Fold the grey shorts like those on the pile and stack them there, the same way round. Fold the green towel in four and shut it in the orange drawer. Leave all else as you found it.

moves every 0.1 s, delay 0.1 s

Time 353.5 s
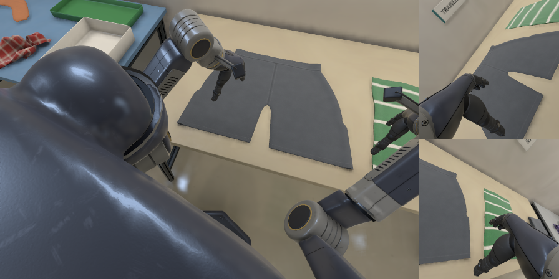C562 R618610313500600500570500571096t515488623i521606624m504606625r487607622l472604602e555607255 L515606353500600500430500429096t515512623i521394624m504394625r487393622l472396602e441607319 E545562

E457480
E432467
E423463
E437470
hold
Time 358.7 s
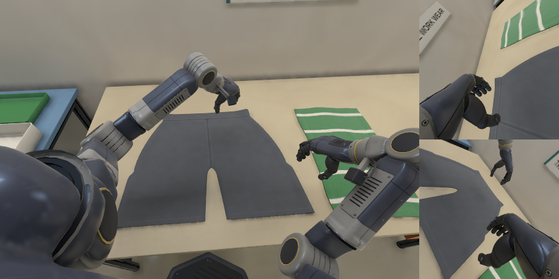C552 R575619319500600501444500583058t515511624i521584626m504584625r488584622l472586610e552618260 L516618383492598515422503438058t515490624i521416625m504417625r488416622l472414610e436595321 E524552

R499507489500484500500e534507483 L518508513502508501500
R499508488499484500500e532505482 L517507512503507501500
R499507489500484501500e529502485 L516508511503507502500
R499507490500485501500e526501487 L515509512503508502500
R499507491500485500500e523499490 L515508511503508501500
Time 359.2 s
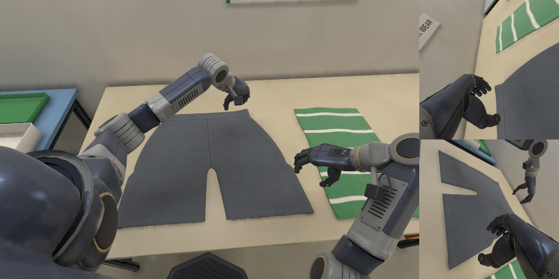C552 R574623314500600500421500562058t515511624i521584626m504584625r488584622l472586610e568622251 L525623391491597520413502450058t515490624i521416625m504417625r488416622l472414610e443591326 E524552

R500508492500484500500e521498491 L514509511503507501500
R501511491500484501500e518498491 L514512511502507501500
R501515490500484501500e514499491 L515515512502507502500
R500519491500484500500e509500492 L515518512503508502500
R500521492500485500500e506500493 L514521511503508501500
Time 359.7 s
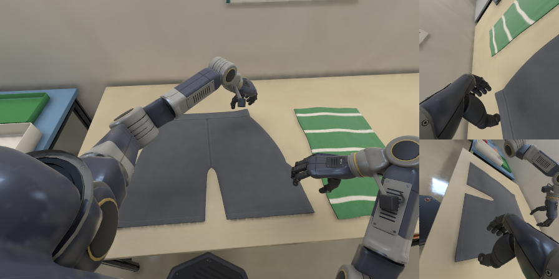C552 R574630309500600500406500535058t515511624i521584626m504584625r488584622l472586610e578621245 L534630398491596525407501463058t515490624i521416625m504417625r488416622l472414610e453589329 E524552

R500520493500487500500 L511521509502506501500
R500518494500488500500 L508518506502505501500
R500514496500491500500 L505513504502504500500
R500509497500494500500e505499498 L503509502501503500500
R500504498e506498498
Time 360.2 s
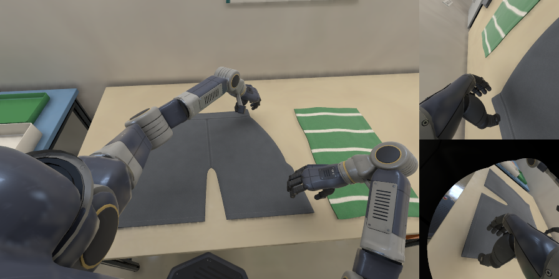C552 R574640306500600500401500514058t515511624i521584626m504584625r488584622l472586610e579622242 L539640403492595529404500473058t515490624i521416625m504417625r488416622l472414610e462589328 E524552

L500500499501500500500
R499499499
hold
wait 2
L500498498
hold
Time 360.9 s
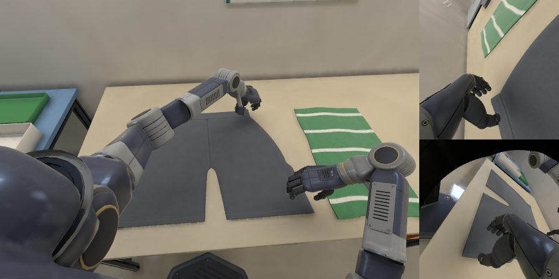C552 R574641306500600500401500512058t515511624i521584626m504584625r488584622l472586610e581621242 L539641403492595530403500474058t515490624i521416625m504417625r488416622l472414610e463589328 E524552

R499499498 L499498498
hold
L499499499
hold
Re505498500
Re512496496
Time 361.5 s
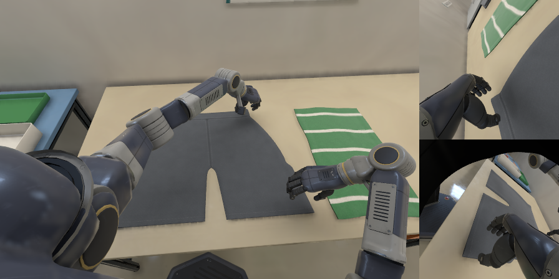C552 R574641306500600500401500512058t515511624i521584626m504584625r488584622l472586610e581621241 L539641403492595530403500474058t515490624i521416625m504417625r488416622l472414610e463589328 E524552

Re518494494
R500499500e520492493
Re521491493
Re521490493
Re521489493
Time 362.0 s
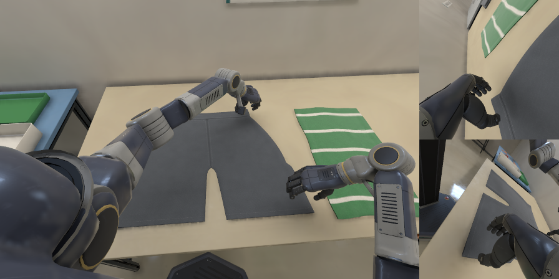C552 R574641306500600500401500512058t515511624i521584626m504584625r488584622l472586610e590618238 L539641403492595530403500474058t515490624i521416625m504417625r488416622l472414610e463589328 E524552

Re522487493
Re523485494
Re522484495
Re516487496
hold
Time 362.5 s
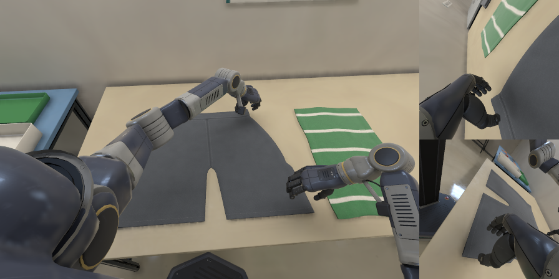C552 R574641306500600500401500512058t515510624i521584626m504584625r488584622l472586610e602611234 L539641403492595530403500474058t515490624i521416625m504417625r488416622l472414610e463589328 E524552

R499500499
hold
hold
R499500499 L498501499
R498502499 L497502499
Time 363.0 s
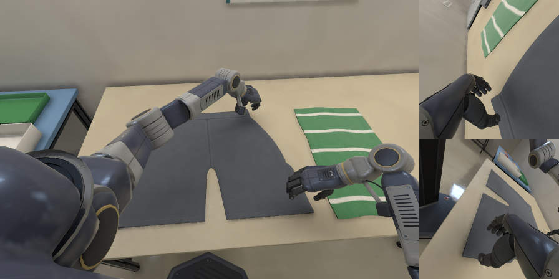C552 R574641306500600500401500513058t515510624i521584626m504584625r488584622l472586610e603610233 L539641403492595530403500474058t515490624i521416625m504417625r488416622l472414610e463589328 E524552

R497505499 L496504500
R497507500 L496506500
R496508500 L495508500
R496510499501499500500 L495509500
R497511499 L496510500
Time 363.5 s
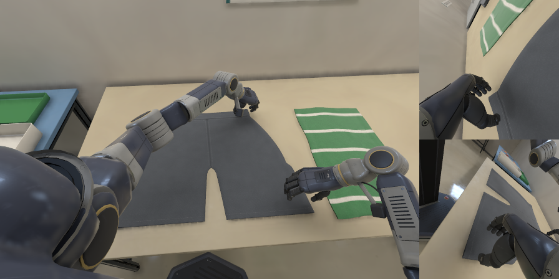C552 R573644306500600500401500513058t515510624i521584626m504584625r488584622l472586610e602611233 L537644404492595530403500474058t515490624i521416625m504417625r488416622l472414610e462590328 E524552

R498510499 L498510499
R499509499 L499510499
R500508499 L499508499
R500506499 L500505499
R500504499 L500503499
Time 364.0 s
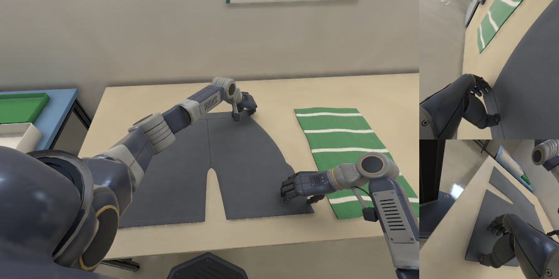C552 R572650306500600500401500512058t515510624i521584626m504584625r488584622l472586610e600613232 L536650404492595530403500474058t515490624i521416625m504417625r488416622l472414610e463592327 E524552

hold
hold
hold
R499500500 L499500499
R499501500 L499501499
R500501499 L499502498499500500500
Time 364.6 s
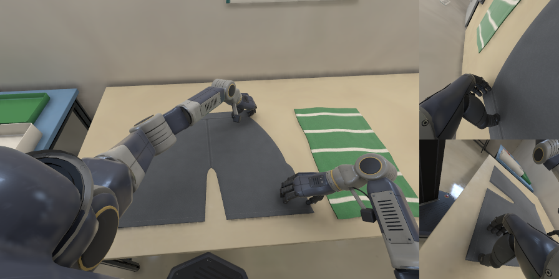C552 R572651307500600501401500512058t515510624i521584626m504583625r488584622l472586610e599613232 L536651404492595530403500474058t515490624i521416625m504417625r488416622l472414610e464592326 E524552

R500502499 L499502498
hold
Ri500499500 Li501501500
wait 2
Rt500505500i500495500m500495500r500495500l500496500 L499502499500501498500t500494500i500505500m500505500r500505500l500504500
R500501499499500500500 L499502498500500496500
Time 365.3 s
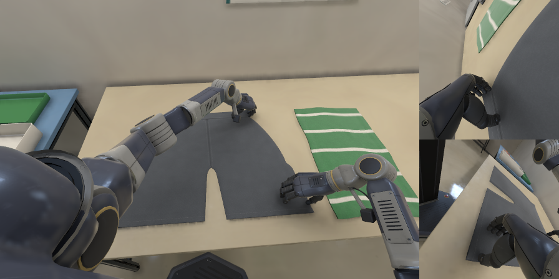C552 R572652307499600501401499512058t515510624i521583626m504583625r488584622l472586610e599613232 L536652404492595530403500474058t515490624i521417625m504417625r488416622l472414610e465592327 E524552

Rm500495500r500495500 L498502498i500505500m500505500r500505500
R500501499500500500500t500504500i500495500m500495500r500495500l500497500 L499502499i500505500m500505500r500505500l500503500
Rt500504500i500495500m500495500r500495500l500497500 Lt501495500i500505500m500505500r500505500l500503500
Rt500504500i500495500m500495500r500495500l500497500 Li500505500m500505500r500505500l500503500
Rt500504500i500494500m500495500r500495500l500497500 Li500505500m500505500r500505500l500503500
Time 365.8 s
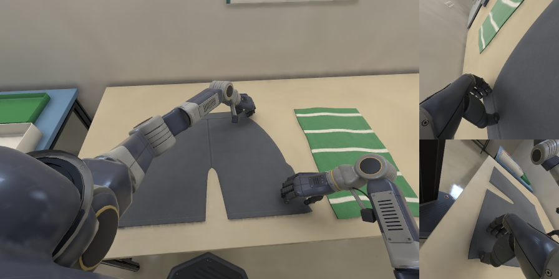C552 R572652307499600501401499512047t515516624i521578626m504577625r488576622l472580610e600613232 L536652404495595530404503474047t514487624i521423625m504425625r488424622l472420610e464594326 E524552

Rt500504500i500494500m500495500r500495500l500497500 Lt501495500i500505500m500505500r500505500l500503500
Rt500505500i500493500m500495500r500495500l500497500 Li500505500m500505500r500505500l500503500
Rt500505500i500493500m500495500r500495500l500496500 Lt501495500i500505500m500505500r500505500l500504500
Rt500505500i500493500m500495500r500495500 Lt500495500i500505500m500505500r500505500
Rt500505500i500492499m500494500r500495500l500496500 Lt500494500i500506500m500505500r500505500l500504500
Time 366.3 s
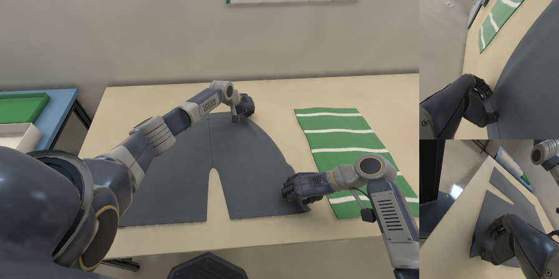C552 R572651307499600501401499512035t515521625i521571626m504571626r488568622l472575610e600613232 L537652404496595530404504474037t515483624i521429626m504432625r488432622l472425610e464593326 E524552

Rt500505500i501491499m500494500r500495500l500496500 Lt500494500i500506500m500505500r500505500l500504500
Rt500505500i501492499m500494500r500495500l500496500 Lt500494500i500506500m500505500r500505500l500504500
Rt500505500i500494500m500494500r500495500l500495500 Lt500494500i500506500m500505500r500505500l500505500
Rt500506500i500494500m500494500r500495500l500495500 Lt500494500i500507500m500505500r500505500l500505500
Rt500506500i500493500m500494500r500494500l500494500 Lt500493500i500507500m500505500r500505500l500506500
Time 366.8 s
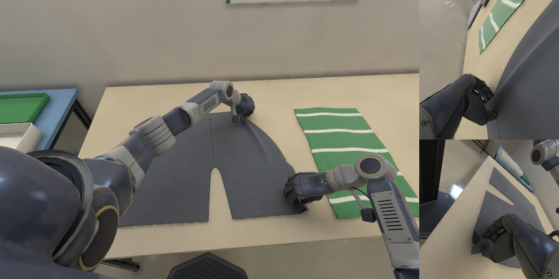C552 R572651307499600501401499512021t515527625i521562626m504564626r488560622l472569610e600613232 L537652404496595530403504474024t515478625i521437626m504440625r488440622l472431610e464594326 E524552

Rt500506499i500492499m500493499r500494500l500494500 Lt500493500i500507500m500505500r500505500l500506500
Rt500506499i500492499m500493499r500494500l500494500 Lt500492500i501508499m500505500r500505500l500506500
Rt500506500i500492499m500493499r500494500l500494500 Lt500492500i501508499m500505500r500505500l500506500
Ri500497499m500495500r500494500l501494500 Lt500492500i500508499m500505500r500506500l501506500
Rt501506500m501495500l501494500 Lt499491499i500507499m500505500r500506500l501506500
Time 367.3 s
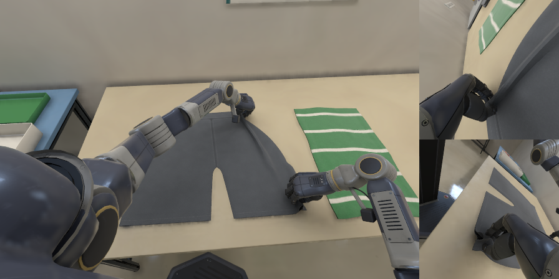C552 R572651307498600501401498512006t514534625i521556627m503555625r488551622l472559610e600613232 L537651404496595530404504474008t516470625i521446626m504448626r488447622l472441610e464594326 E524552

Rt501508499m501495500l500494499 Lt500493498i499504499m500501499l500508499
Rt501504499i500496499l500493499 Lt501481494i499510496m500505497
Rt502516495i499489497m500495498 Lt502470488i498516493m500508495l500504500
Rt503527489i499483494m500492495 Lt504463484i498520491m501511495
Rt504535483i498480491m501490494
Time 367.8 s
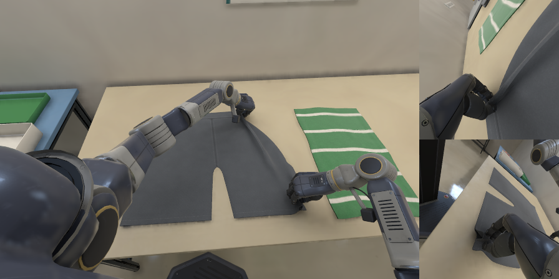C552 R572651307499600501401499512003t515535625i521555626m504552627r488547622l472549609e600613233 L537651404496595530404504474003t515467625i521449626m503450626r488453622l472450609e464594326 E524552

hold
hold
R500502499
R500499499t504533484 L498501500
R500494499 L498499500501501500500
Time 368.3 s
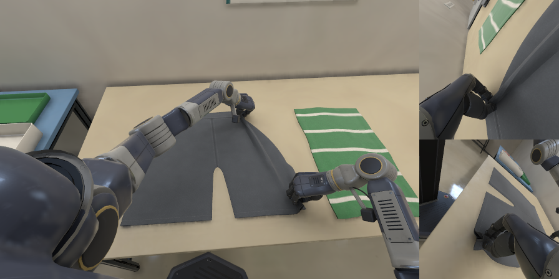C552 R572651307499600501401499512000t515538625i523553626m505552626r487548622l472548609e600613233 L537651404496595530403504474002t515466625i520449626m505449626r488453622l472451610e464594326 E524552

R499488499 L498495499i499520491
R497482499500499500500i497482492e508493504 L497491499500501499500
R495477498500498499500 L496487499
R495474498 L496485499500501499500
R493473498 L496486499500501499500
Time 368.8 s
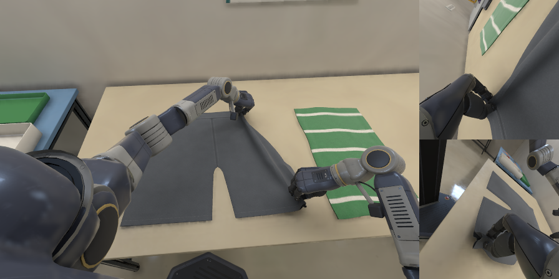C552 R571642306500600500401500510000t514538625i518553626m505553626r487548622l472548609e602611233 L535647404497595530403505476002t515466625i521450626m505449626r488453622l472451610e461593326 E524552

R491474498500499500500 L495486499500501498500e492496502
R489475499 L493486499
R488476498499499499500 L492486498500501499500
R486477498499499499500 L492487498
R485477498500498499500 L492488498501501499500
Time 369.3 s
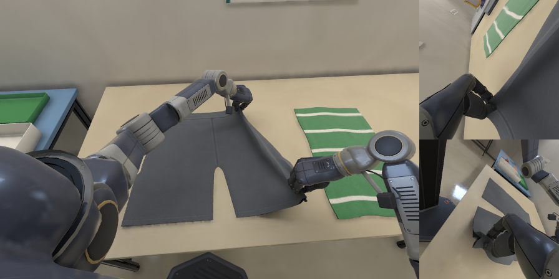C552 R566628306501600500400501509000t514538625i518553626m505552626r487547622l472548609e605607238 L532640403500595530403507477002t515466625i521450626m505449626r487453622l472451610e456592327 E524552

R484478498 L491488498
R483479498500499500500 L490488498500501499500
R482480497500499500500 L489488498
R481481497e502490513 L489489499500501499500
R479482497500499500500 L489490498500501499500
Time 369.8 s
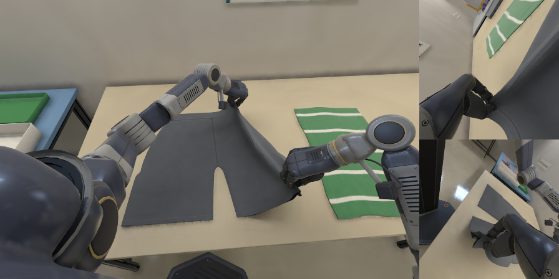C552 R556616305502600500400502506000t514538625i518553626m505552626r488547622l472548609e605603245 L527634403502595530403509479002t515466625i521450626m505449626r487453622l472451610e451593326 E524552

R479483497500499499500 L488491498500501499500
R478484497500499499500 L487491498500501499500
R477485498500499500500 L487491498500501499500
R476486498500499500500 L487492498500501499500
R476487497500499500500 L487493498500501499500
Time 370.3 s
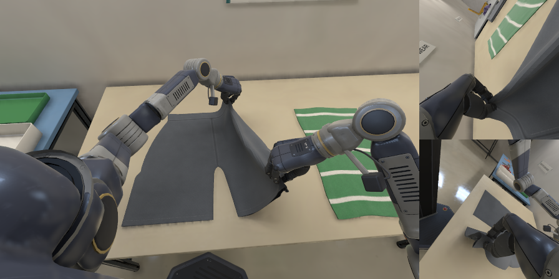C552 R544608304503600500400503504000t514538625i518553626m505552626r488547622l472548609e605598253 L521629402505595530402511481002t515466625i521450626m505449626r488453622l472451610e445593325 E524552

R476488497500499500500 L486494498500501499500
R476489497 L486494497500501499500
R475491496500499499500 L486494498500501499500
R475492496 L487494498500501499500
R477493497501499500500e493492514 L487495498e492497499
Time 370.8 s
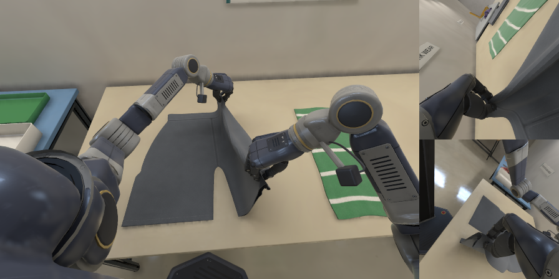C552 R530602303504600499400504502000t514538625i518553626m505552626r488547622l472548609e601594263 L513626402507595530402513483002t515466625i521450626m505449626r488453622l472451610e440594323 E524552

R481495498e494493512 L489497498500501500500
R486497498500499500500 L492497498
R491498498 L496498498
R496498498 L498498499
hold
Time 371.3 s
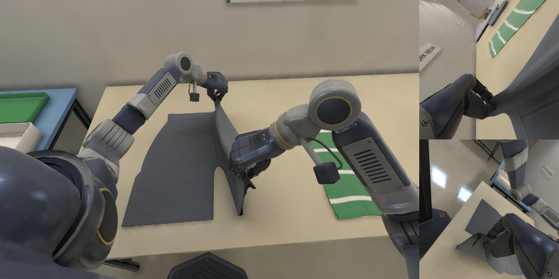C552 R522600303504600500400504501000t514538625i518553626m505552626r488547622l472548609e597591269 L509625401508595530402513484002t515466625i521450626m505449626r488453622l472451610e437594322 E524552

hold
hold
hold
hold
R501500498
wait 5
R497497497 L499497498500500499500
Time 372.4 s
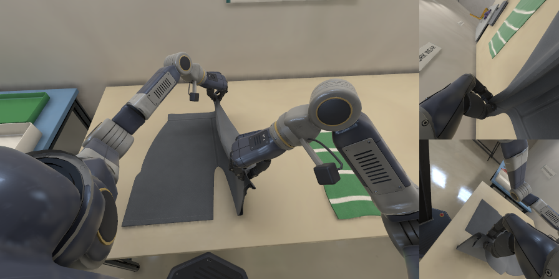C552 R522600302504600500400504501000t514538625i518553626m505552626r488547622l472548609e597591269 L509625401508595530402513484002t515466625i521450626m505449626r487453622l472451610e437594322 E524552

R492495496 L497495497
R486495496 L493495498500501499500
R480497497501499500500 L490497498500501499500
R476498497501499499500 L487498498500501499500
R473499496500499499500 L485499498500501499500
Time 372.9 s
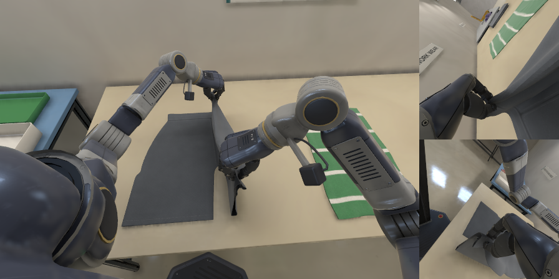C552 R515598301504600501400504500000t514538625i518553626m505552626r488547622l472548609e594590273 L505623401510595530402515485002t515466625i521450626m505449626r487453622l472451610e435594321 E524552

R472500496 L484499497
R472501497500499500500 L484499497500501499500
R473502496 L485500497500501499500
R473504496500499500500e484495510 L485501498500501499500
R473505496 L486502498
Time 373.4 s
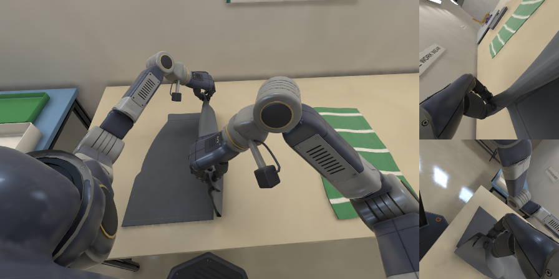C552 R499599300506600500400506498000t514538625i518553626m505552626r488547622l472548609e584587280 L497624400513595529402517486002t515466625i521450626m505449626r487453622l472451610e431596318 E524552

R473506496501499500500 L485503498500501499500
R474508496 L485503497
R474509496500499500500 L486503497500501499500
R475510496 L487504497
R475511497500499500500 L487505498500501499500e494500497
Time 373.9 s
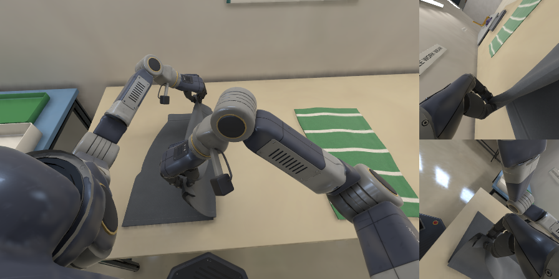C552 R484604299507600500400507496000t514538625i518553626m505552626r488547622l472548609e574586285 L488626399515595529403519488002t515466625i521450626m505449626r487453622l472451610e428598315 E524552

R476513496500498499500 L487505498
R477514496 L487506498501501499500
R477516497501499500500 L487507498
R478517497 L488508498500501499500
R480518496500499500500e486502500 L490509497
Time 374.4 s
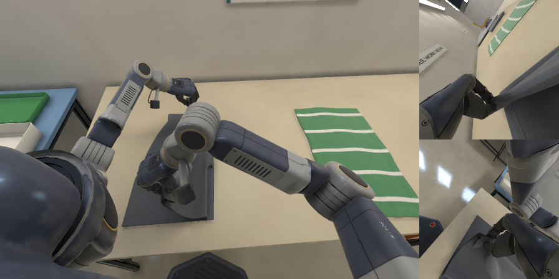C552 R471612298508600500401508494000t514538625i518553626m505552626r488547622l472548609e563587287 L481630399517594529403521490002t515466625i521450626m505449626r487453622l472451610e425600312 E524552

R482519497e487502500 L490509498500501499500
R483520497500499500500 L490509498500501499500
R483522497500498500500 L491510498500501499500
R484523497 L492511498
R487524497501499500500 L492512498500501499500
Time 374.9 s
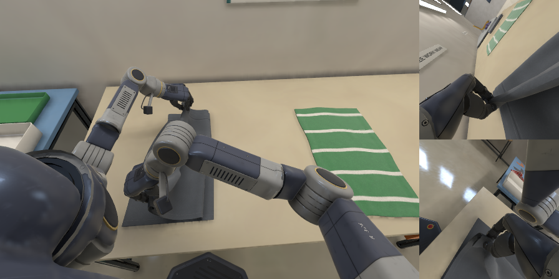C552 R461624297509600500401509492000t514538625i518553626m505552626r488547622l472548609e555590286 L476636398520594529403523492002t515466625i521450626m505449626r487453622l472451610e425601310 E524552

R489524497501499499500 L494512498500502499500
R490525498500499499500 L495512498
R492526498500499500500 L496512499500501499500
R494526498500499500500e495507495 L497512499
R496523498e496505496 L498511498500501499500
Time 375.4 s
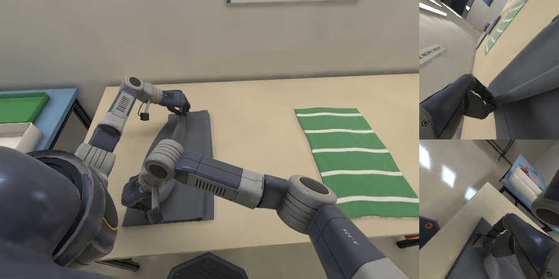C552 R455639296510599500401510490000t514538625i518553626m505552626r488547622l472548609e550594283 L472643398523593528403525494002t515466625i521450626m505449626r487453622l472451610e426603310 E524552

R498520498500499500500e497506496 L499509498
R500515498e498505497 L500507499
R500510498 L501505499
R500505498 L501502499501501500500
hold
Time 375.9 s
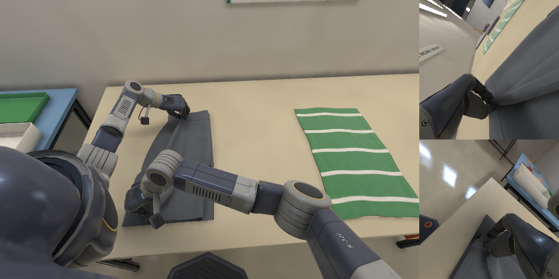C552 R454648296510599500401510489000t514538625i518553626m505552626r488547622l472548609e548597281 L472648398524593528404526495002t515466625i521450626m505449626r487453622l472451610e428603310 E524552

R501500499 L500499498500500500500
hold
Rt505532485l500501501 L501499499i498519491
Rt504520491i502491495m499498497r499507501l498507502 Lt502476491i499509496m499502497r499493501l499494501
R501499498500499501500t502496499i502513501m499514500r499521501l498518502 L501498499500500501500t500500498i500489501m499489500r499476503l498483501
Rt501479501i503521500m499518500r499527500l499524500 L500498499500500502500t499517499i500477500m499479500r499470501l500471500
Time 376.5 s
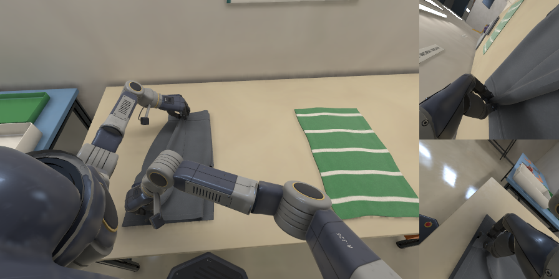C552 R454648296510599501401510488001t514539624i519555626m505554626r487551622l471553610e548597281 L472648398524593528404526495003t515465625i521448626m504447626r487449623l472448610e428603310 E524552

R501499499500500501500t500474501m500522500r500519500l502523499 L500497499500500503500t500521500i500478500m500476499r500482499l501477499
R502498500500500502500t500480501i501514499m500514500r501508499 L501497498500500503500t500519500i500484499m500484499r501493498
R502497499500500503500t500493499i500506499r501506499l502507499 L501497498500500503500t500507500i500492499r501496498l501495499
R502497499 L501497499500500504500t500501500
R502498499500500502500t500501500 L501497499500500504500t500498500
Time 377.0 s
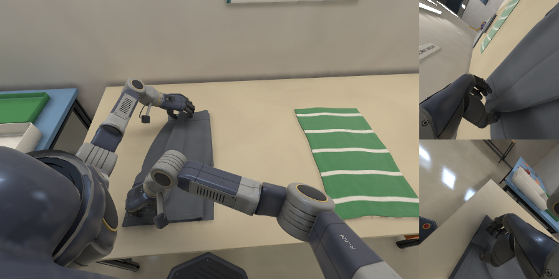C552 R454647296507600500401507488046t515516624i521577625m504577626r487576622l473579610e550598281 L472647398519594527402521495047t515485624i521423625m504423625r487424622l472421609e427603310 E524552

R502498499500500503500 L501497498500500504500
L500497499500499504500t500499500
R502498499500500502500 L500496499499499504500
R502498499500500502500 L501497498500500504500
R501498499500500502500 L502497498500500503500
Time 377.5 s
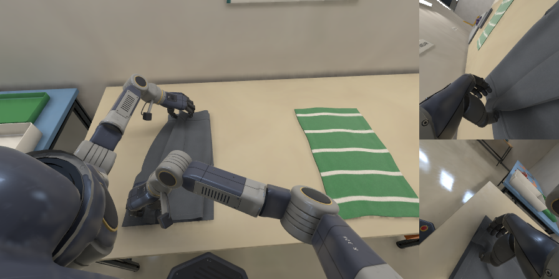C552 R455646296503600500401503488046t515516625i521577625m504577626r487578622l473580609e552600280 L471646398511596527401513494046t515484624i521422625m504423625r487422622l472420609e426601311 E524552

R501498499500500502500 L501498499500500503500
hold
R501499499500500501500 L501498498500500501500
L500498498
hold
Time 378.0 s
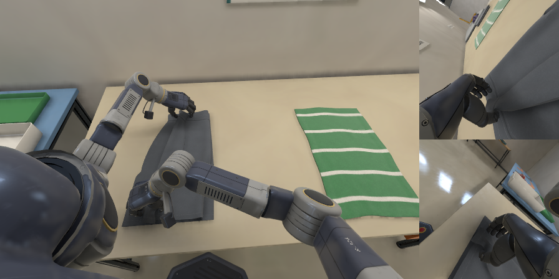C552 R455646296500600500401500488046t515516625i521577625m504577626r487578622l473580609e554601279 L472646398507596527401509494046t515484624i521422625m504423625r487422622l472420609e426601312 E524552

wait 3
L501499499
hold
L502499498
hold
hold
L500499499
hold
R501500499500500501500 L500499499499500502500
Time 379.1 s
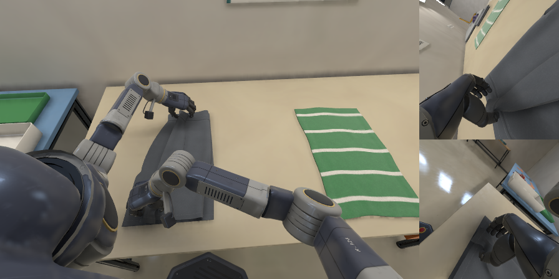C552 R455646296500600500401500488046t515516625i521577625m504577626r487578622l473580609e554601279 L472646398507596527401509494046t515484624i521422625m504423625r487422622l472420609e426601312 E524552

R500500499500500502500 L500499498499500503500
R500500500500500503500 L500499498499500504500e498494504
R499500501500500504500 L499499498498500505500
R499501501500500505500 L499499498498500507500
R499501501500500506500 L499500497498501508500
